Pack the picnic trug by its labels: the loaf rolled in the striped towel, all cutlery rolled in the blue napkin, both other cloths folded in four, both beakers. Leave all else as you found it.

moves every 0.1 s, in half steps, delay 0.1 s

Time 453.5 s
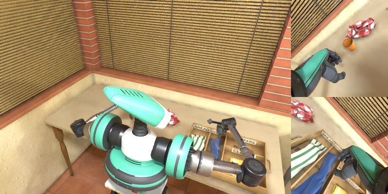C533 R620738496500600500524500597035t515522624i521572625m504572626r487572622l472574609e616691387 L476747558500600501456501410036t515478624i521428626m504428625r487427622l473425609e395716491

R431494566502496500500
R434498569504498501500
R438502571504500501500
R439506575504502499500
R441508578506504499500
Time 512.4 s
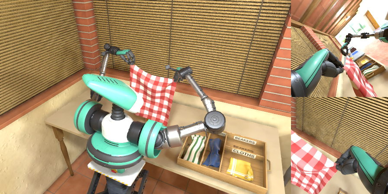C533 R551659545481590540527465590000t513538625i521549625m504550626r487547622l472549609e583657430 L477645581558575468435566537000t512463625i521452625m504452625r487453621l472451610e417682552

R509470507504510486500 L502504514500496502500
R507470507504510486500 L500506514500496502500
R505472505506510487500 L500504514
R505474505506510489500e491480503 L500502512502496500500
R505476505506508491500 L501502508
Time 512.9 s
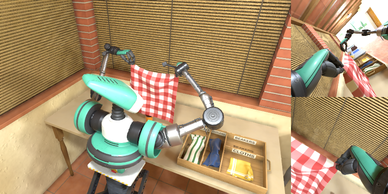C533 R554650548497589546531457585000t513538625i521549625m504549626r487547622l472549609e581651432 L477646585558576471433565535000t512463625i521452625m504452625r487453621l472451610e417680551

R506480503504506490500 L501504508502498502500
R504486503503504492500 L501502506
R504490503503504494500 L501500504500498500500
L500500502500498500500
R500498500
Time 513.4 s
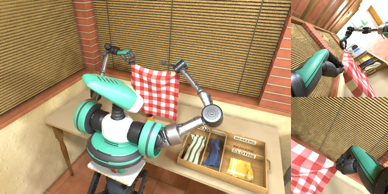C533 R555647549504587548532453582000t513538625i521549625m504549626r487547622l472549609e580649433 L477647587558576472431565534000t512463625i521452625m504452625r487453621l472451610e417679551

hold
L500500500
hold
hold
hold
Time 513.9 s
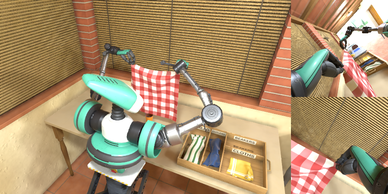C533 R555647549504587548532453582000t513538625i521549625m504549626r487547622l472549609e579649433 L477647587558577472431564534000t512463625i521452625m504452625r487453621l472451610e417679551

hold
hold
hold
hold
hold
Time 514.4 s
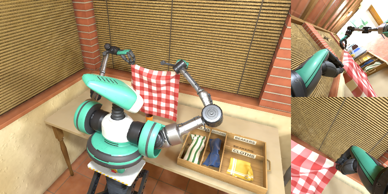C533 R555647549504587548532453582000t513538625i521549625m504549626r487547622l472549609e579649433 L477647587558576472431564534000t512463625i521452625m504452625r487453621l472451610e417679551

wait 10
R502506500496502499500 L500506500500500502500
R504512501494502501500 L500512502501500504500
R506520501492504501500 L499520504503500505500
R506524501490504498500 L499524504503500507500
R506524501490506498500 L499526504503500507500
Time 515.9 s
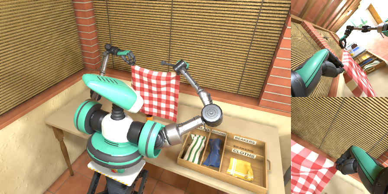C533 R556649549504589545533456584000t513538625i521549625m504549626r487547622l472549609e579649434 L477649587556578473430563534000t512463625i521452625m504452625r487453621l472451610e417680551

R506522501490506500500 L500522502503500507500
R504518501492504501500 L500518502503500507500
R502514500494502499500 L500514502
hold
L500502500
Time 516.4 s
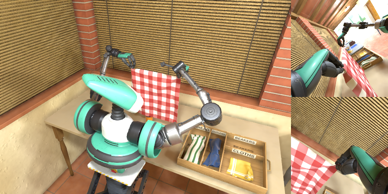C533 R557655549506593537536463586000t513538625i521549625m504549626r487547622l472549609e579649436 L477655588552582474427558536000t512463625i521452625m504452625r487453621l472451610e416682552

R500500498
hold
hold
hold
R500498500
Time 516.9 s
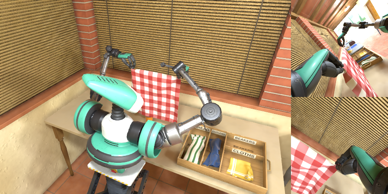C533 R557655548506593537536463586000t513538625i521549625m504549626r487547622l472549609e579649436 L477655588552582475427558536000t512463625i521452625m504452625r487453621l472451610e416682552

B499500500
B490501500
B475501501
B461502501
B456502502
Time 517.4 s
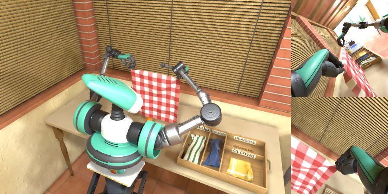C533 R555657545506593537536464586000t513538625i521549625m504550626r487547622l472549609e575649428 L475657585552582474426558535000t512463625i521452625m504452625r487453621l472451610e411682543

L490490484502500500500 B458502501
L498500500 B470501501
B486501500
hold
hold
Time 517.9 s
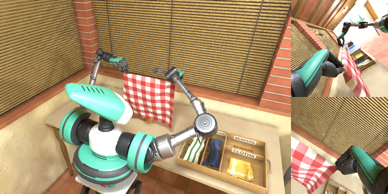C533 R545654528507592538536462585000t513538625i521549625m504549626r487547622l472549609e569649417 L465655567552582475426557536000t512463625i521452625m504452625r487453621l472451610e405682532

hold
hold
hold
hold
hold
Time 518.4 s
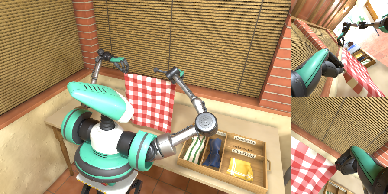C533 R546655529506592538536463586000t513538625i521549625m504549626r487547622l472549609e569649417 L465655568552582475426558536000t512463625i521452625m504452625r487453621l472451610e405681532

hold
hold
hold
hold
hold
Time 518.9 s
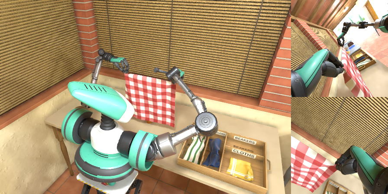C533 R546655530506593537536463586000t513538625i521549625m504549626r487547622l472549609e569649417 L466656569552582475426558535000t512463625i521452625m504452625r487453621l472451610e405682532

hold
hold
hold
hold
hold
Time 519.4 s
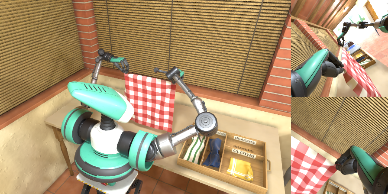C533 R546655530506593537536463586000t513538625i521549625m504549626r487547622l472549609e569649417 L466656569552582475426558535000t512463625i521452625m504452625r487453621l472451610e405682532

hold
hold
hold
hold
hold
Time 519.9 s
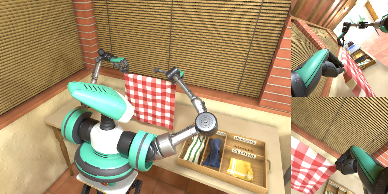C533 R546655530506593537536463586000t513538625i521549625m504549626r487547622l472549609e569649417 L466656569552582475426558535000t512463625i521452625m504452625r487453621l472451610e405682532

hold
hold
hold
hold
hold
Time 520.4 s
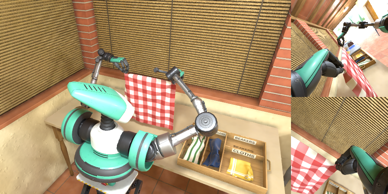C533 R546655530506593537536463586000t513538625i521549625m504549626r487547622l472549609e569649417 L466656569552582475426558535000t512463625i521452625m504452625r487453621l472451610e405682532

hold
hold
hold
hold
hold
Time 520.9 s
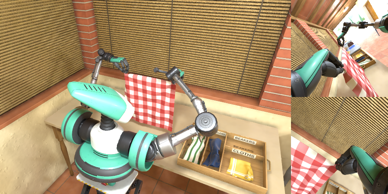C533 R546655530506593537536463586000t513538625i521549625m504549626r487547622l472549609e569649417 L466656569552582475426558535000t512463625i521452625m504452625r487453621l472451610e405682532

hold
hold
hold
hold
hold
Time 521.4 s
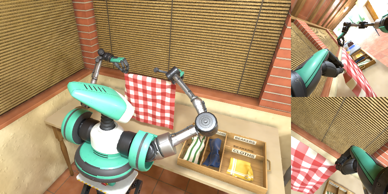C533 R546655530506593537536463586000t513538625i521549625m504549626r487547622l472549609e569649417 L466656569552582475426558535000t512463625i521452625m504452625r487453621l472451610e405682532

hold
hold
hold
hold
hold
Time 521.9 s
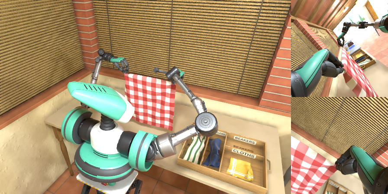C533 R546655530506593537536463586000t513538625i521549625m504549626r487547622l472549609e569649417 L466656569552582475426558535000t512463625i521452625m504452625r487453621l472451610e405682532

hold
hold
R503504505498502500500 L503504505
R506510511496502499500 L507510509502500502500
R509516518494502499500 L510516516
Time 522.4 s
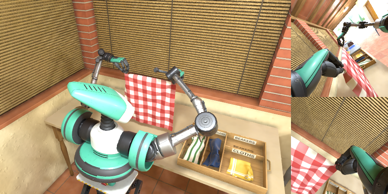C533 R547656531507593536536464586000t513538625i521549625m504549626r487547622l472549609e568649418 L466657570551582475426557536000t512463625i521452625m504452625r487453621l472451610e406681532

R511520522494504499500 L513520520501500504500
R512524524492506499500 L515522523503500505500
R514526527492506499500 L516524525503500505500
R514526527492506497500 L516526525503500505500
R512526524492506497500 L515526523503500507500
